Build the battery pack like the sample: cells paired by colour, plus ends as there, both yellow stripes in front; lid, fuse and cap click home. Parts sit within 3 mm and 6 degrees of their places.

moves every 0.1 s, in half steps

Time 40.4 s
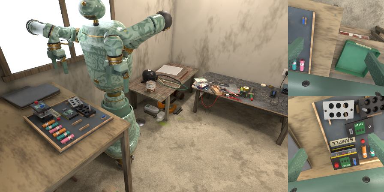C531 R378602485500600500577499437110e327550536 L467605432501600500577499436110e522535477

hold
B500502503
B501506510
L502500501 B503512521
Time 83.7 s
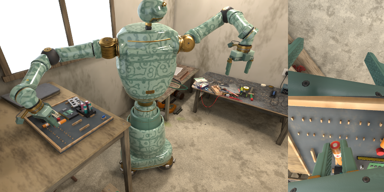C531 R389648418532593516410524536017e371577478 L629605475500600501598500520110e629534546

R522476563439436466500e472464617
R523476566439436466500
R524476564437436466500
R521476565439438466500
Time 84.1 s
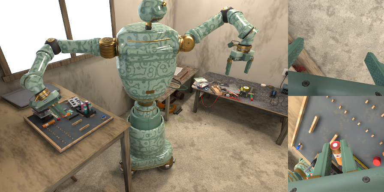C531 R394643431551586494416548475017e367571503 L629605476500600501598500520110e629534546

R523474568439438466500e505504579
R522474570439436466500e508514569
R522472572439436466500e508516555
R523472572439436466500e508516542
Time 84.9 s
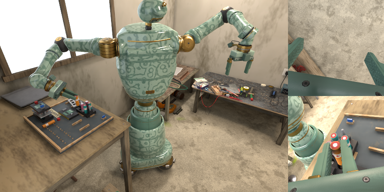C531 R403633461589546501497507400017e370574523 L629605476500600501598500520110e629535546

R526522550484482491500
R524532537495492496500e504510514
R519532525
R508526513
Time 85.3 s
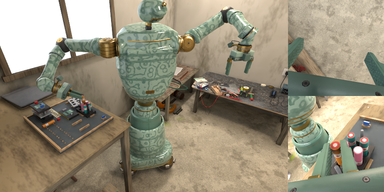C531 R408639470591542505506500400017e371576526 L629605476500600501598500520110e629534546

R503518505
hold
hold
hold
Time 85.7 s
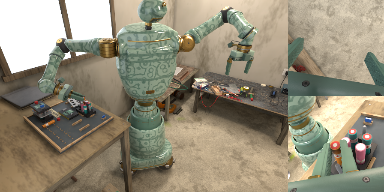C531 R408641470591542505506500400017e371576526 L629605476500600501598500520110e629534546

R497502501
R497508501
R498514499499500497500
R498516499
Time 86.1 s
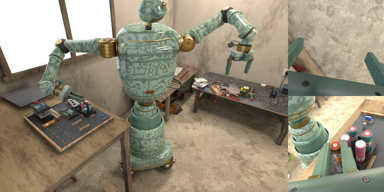C531 R408643470591541505506499400017e370577525 L629605476500600501598500520110e629534546

R500516500500500500500
R499514502
hold
R500502500
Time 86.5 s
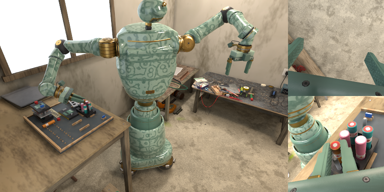C531 R408646470591541505505499400017e370578523 L629605476500600501598500520110e629534546

hold
hold
R500500500500500500510
R500500500500500500504
R500498500
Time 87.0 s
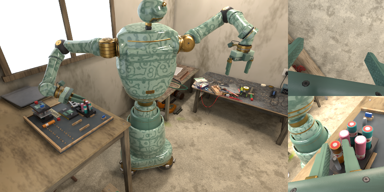C531 R408646470591541505506499400021e370578523 L629605476500600501598500520110e629534546

R496488501
R490476499
R482466492507508504500
R472460483518518510506
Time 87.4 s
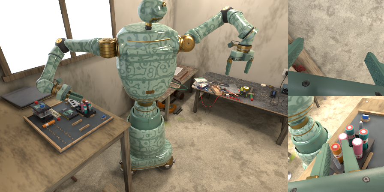C531 R405640469590543503501504400021e370576525 L629605476500600501598499520110e629534546

R463466465534536517500e506482521
R454476448551552524500e503480509
R446480439562562530500e501472498
R444482438563566532500e498466487
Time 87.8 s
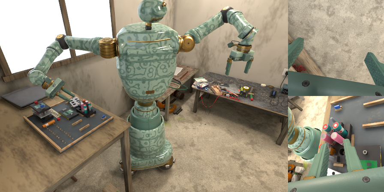C531 R394635458578562490460537416027e371571526 L629605476500600501598499520110e629535546

R443482440565568535500e496462478
R442488444565566535500e492466458
R442504444565566533500
R442520444565566533500
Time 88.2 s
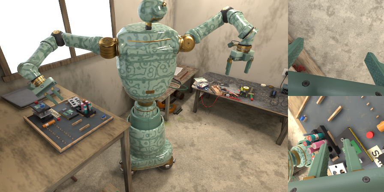C531 R382634445555583493419550469027e369563518 L629605476500600500598499520110e629534546

R441534446565568535500
R445540449563566534500
R444542451565566535500
R446544452565564535500
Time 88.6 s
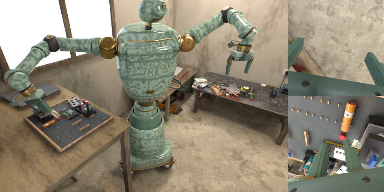C531 R370642434534593514410528532027e368566496 L629605476500600501598500520110e629534546

R452546458557556531500
R462548467547546525500
R478542483528528517500
R494534494512512508500
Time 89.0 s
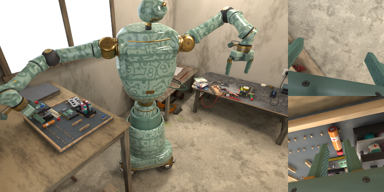C531 R364651428527591532421502562027e372580477 L629605475500600501598500520110e629534546

R498518499
hold
hold
hold
R502512501
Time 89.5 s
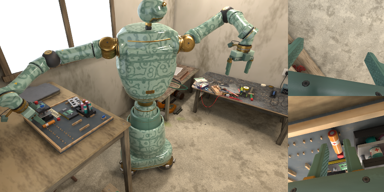C531 R363652428527591532421501562027e373582475 L629605476500600501598500520110e629534546

R504522499
R504528499500498500500
R503526499
R500522500
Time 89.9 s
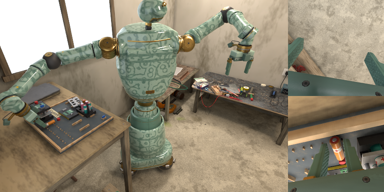C531 R364658428526591533421501561027e374584474 L629605475500600501598500520110e629534546

R500514500
R500506500
R500502500499500502473
hold
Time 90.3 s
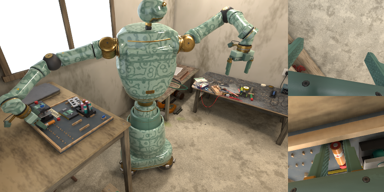C531 R364660427526591533421501561017e374585473 L629605475500600501598500520110e629534546

R502498501500500500500
hold
R500496500
R500484500
R501468503498498499500
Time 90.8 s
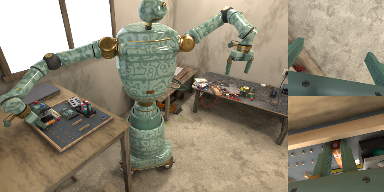C531 R364659427526591533421500561017e374584473 L629605475500600501598499520110e629534546

R506454508491490495500
R515448513481480488500
R528456524463462478500
R542470534448446471500e480430592
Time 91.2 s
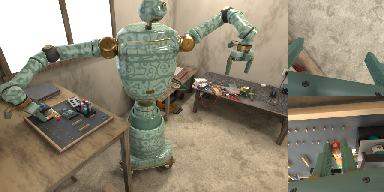C531 R367649430528593523413515546017e370574484 L629605475500600501598499520110e629534546

R551474543439438466500e486438598
R555476545436434463500
R555476545436434463500
R555474546436434463500
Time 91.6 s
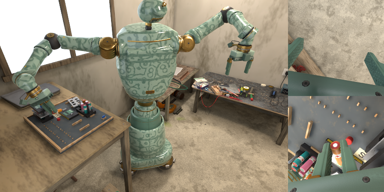C531 R379644439546589499412546488017e368563503 L629605476500600501598499520110e629534546

R554474548434432465500e504500573
R554472548435434465500e504514560
R554472548437434466500e504520547
R553472550435432465500
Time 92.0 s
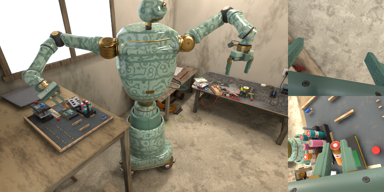C531 R390638450570571489445544429017e369565517 L629605476500600500598500520110e629534546

R554470555436432463500
R552472556438434464500
R543486549446442471500
R534502540457454476500
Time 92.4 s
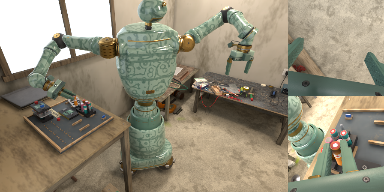C531 R401633461588548500493512401017e369568520 L629605476500600501598500520110e629534546

R520524523473472485500
R508538509489488495500
R501534503
R499522502e497512489
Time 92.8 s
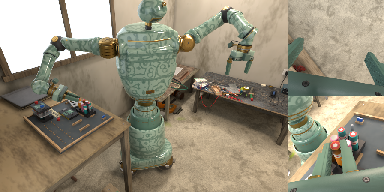C531 R403640464590542506507500400017e368571516 L629605475500600501598500520110e629534546

R499510502500500500500e500510500
hold
hold
hold
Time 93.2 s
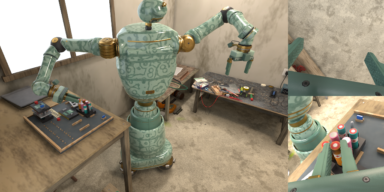C531 R403641464590542506507500400017e368572516 L629605476500600501598499520110e629535546

hold
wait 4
R500504500498500499500
R501510498
R501514498498502499500
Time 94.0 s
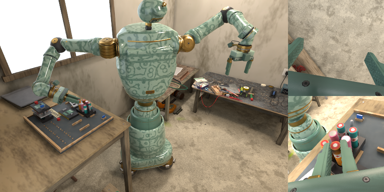C531 R404643464591542506507499400017e368573515 L629605476500600501598500520110e629535546

R500516500
R499516502
R500514500
hold
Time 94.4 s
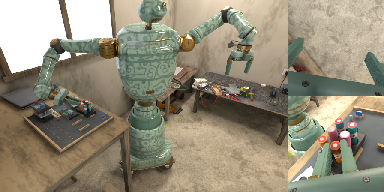C531 R404646464591541505506499400017e368574513 L629605476500600501598500520110e629535546

hold
R500500500500500500500
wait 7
R500500500500500500510
R500500500500500500504
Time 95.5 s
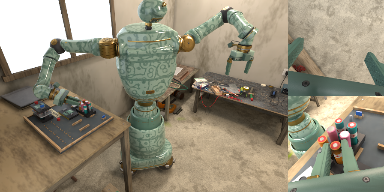C531 R403646464591541505506499400027e368574513 L629605476500600501598500520110e629535546

hold
hold
hold
R497496501
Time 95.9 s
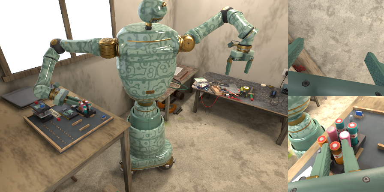C531 R403646464591541505506499400021e368574513 L629605476500600501598500520110e629535546

R496490501
R492478500
R487466500
R487466500
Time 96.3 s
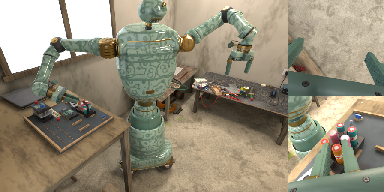C531 R401640464591542505506499400021e368572515 L629605476500600501598499520110e629535546

R492472500
R496482501
hold
hold
hold
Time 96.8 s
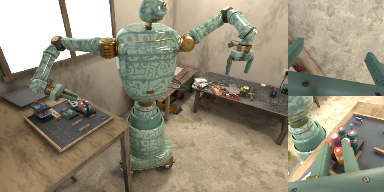C531 R400637464591542505506499400021e369571517 L629605476500600501598500520110e629535546

B498503500
R500498500 B492510500
B485519500
B480526500
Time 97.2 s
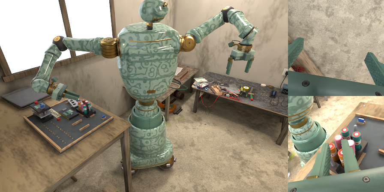C531 R402638466591541505506499400021e372571520 L631605478501600501598499520110e632534550

B477530500
B476531500
B479527500
B484521500
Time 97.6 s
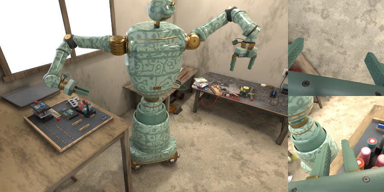C531 R414637480591542505506499400021e382571533 L643605492500600500598500520110e643535562

B491512500
hold
hold
hold
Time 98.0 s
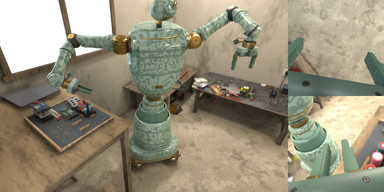C531 R417637483591542505506499400021e385571535 L646605495500600500598500520110e645535565

hold
hold
R492500500505508510500
R479502500510518522540
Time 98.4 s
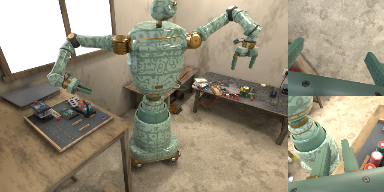C531 R416637483590544504504501400021e385570536 L645605494500600501598499520110e645535565

R465502504515530538540
R455502505522538551540
R448502505526544556517
R444506505528546559500e525448546
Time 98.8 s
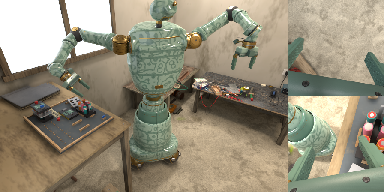C531 R407638483569572491475512404078e389561547 L645605495500600500598499520110e645534565

R439512508527548561500
R440518511526546558500
R440520511526546558500
R442522511526546556500e506450468
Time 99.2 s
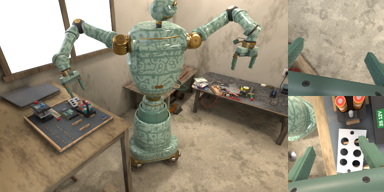C531 R394642485527596491439510421078e393549549 L645605495500600501598499520110e645534565

R455530511521536546500
R468536507513526531500
R482534505507514519500
R493526502
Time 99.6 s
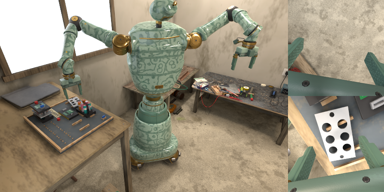C531 R387649487501600499423500436078e392546542 L645605494500600501598499520110e645535565

R499514502
hold
hold
R500512500
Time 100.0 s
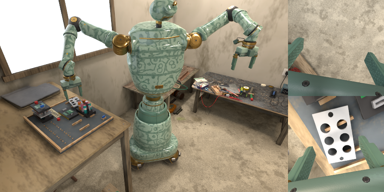C531 R387650487500600499423500436078e391547541 L645605494500600501598500520110e645535565

R498526499
R498534499
R501532498500502500500
R500526500
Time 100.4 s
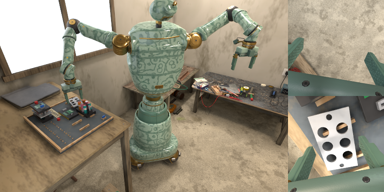C531 R386657486500600499423500437078e389550537 L645605494500600501598500520110e645535565

R500518500500500500500
hold
R500502500
hold
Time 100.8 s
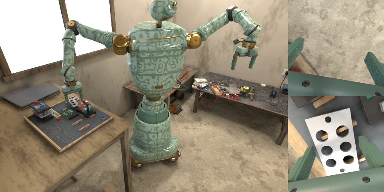C531 R386659486501600499423500437078e388551536 L645605494500600501598500520110e645535565

R499498502500500500460
R500498500500500500460
R500500500500500500460
R500500500500500500490
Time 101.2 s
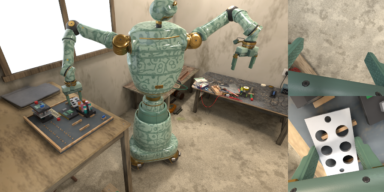C531 R386659486501600499423500437063e388551536 L645605494500600501598500520110e645535565

R500494500500500500490
R500484500500500500490
R503466497
R504446493e513478525
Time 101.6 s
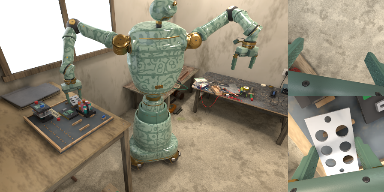C531 R387654486500600499423500437063e389549537 L645605494500600501598499520110e645535565

R506430487e515476526
R510426480
R517440466500496500500
R528466444500490500500
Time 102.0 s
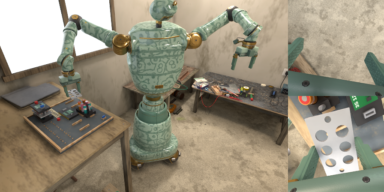C531 R389641481500600499423499436063e392544541 L646605495500600500598499520110e645534565

R538490426500486500500
R541502414500484500500
R544508413500482500500e477544428
R543508415500482500500e480550431
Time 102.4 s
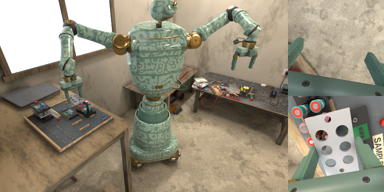C531 R399641462500600500433500426063e388550527 L645605494500600501598499520110e645535565

R537506428498486499500
R526504450498490499500
R515502473498494499500
hold
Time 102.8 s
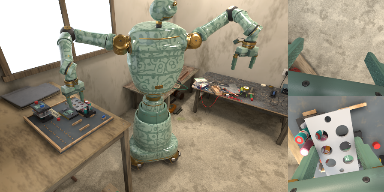C531 R404642453500600499438500422063e386557517 L645605494500600501598499520110e645535565

R501500498
hold
R500498500
R504498508
R512500521
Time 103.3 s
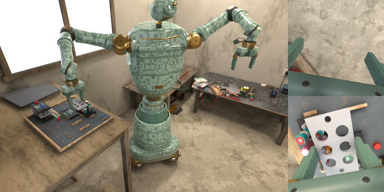C531 R404642453501600499438500422063e386557517 L645605494500600501598499520110e645535565

R521502534500502500500
R526502544502504501500
R523504541
R516510528500502500500
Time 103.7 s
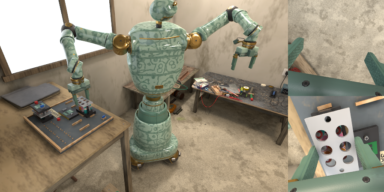C531 R410643462500600499436500423063e387553521 L646605495500600501598500520110e645535565

R510512514
R503514505
R499518502
R499524502
